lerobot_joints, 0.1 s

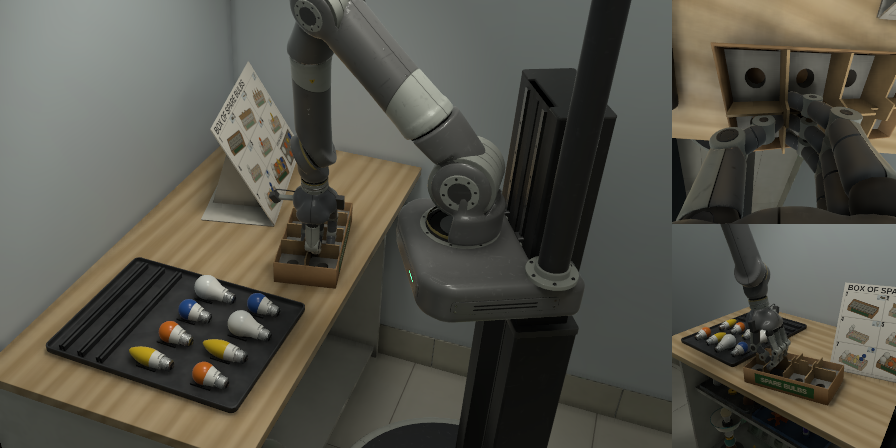R joints 26 40 -25 133 48 10 9, 290 -329 71, -5 -16 -99, -27 -95 17, 0, tips 0 -11 175, 30 9 177, 0 9 178, -30 10 177. Torso joints 809. Base. Camera 455 1196 1160, -11 -82 -56, -99 12 3
{"j1.pos": 25.9, "j2.pos": 39.7, "j3.pos": -24.7, "j4.pos": 132.7, "j5.pos": 48.2, "j6.pos": 10.1, "j7.pos": 8.6, "grip.pos": 0, "thumb_x.pos": 0.0, "thumb_y.pos": -11.2, "thumb_z.pos": 175.4, "index_x.pos": 30.3, "index_y.pos": 9.1, "index_z.pos": 177.4, "middle_x.pos": 0.0, "middle_y.pos": 9.5, "middle_z.pos": 177.5, "ring_x.pos": -30.3, "ring_y.pos": 10.0, "ring_z.pos": 177.3, "t1.pos": 809.5, "forward.pos": 0.0, "left.pos": 0.0, "turn_left.pos": 0.0}

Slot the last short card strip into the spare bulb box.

{"j1.pos": 26.0, "j2.pos": 39.7, "j3.pos": -24.7, "j4.pos": 132.7, "j5.pos": 48.2, "j6.pos": 10.0, "j7.pos": 8.7, "grip.pos": 0, "thumb_x.pos": 0.0, "thumb_y.pos": -13.6, "thumb_z.pos": 175.5, "index_x.pos": 30.3, "index_y.pos": 11.3, "index_z.pos": 177.5, "middle_x.pos": 0.0, "middle_y.pos": 11.6, "middle_z.pos": 177.6, "ring_x.pos": -30.3, "ring_y.pos": 12.2, "ring_z.pos": 177.4, "t1.pos": 809.5, "forward.pos": 0.0, "left.pos": 0.0, "turn_left.pos": 0.0}
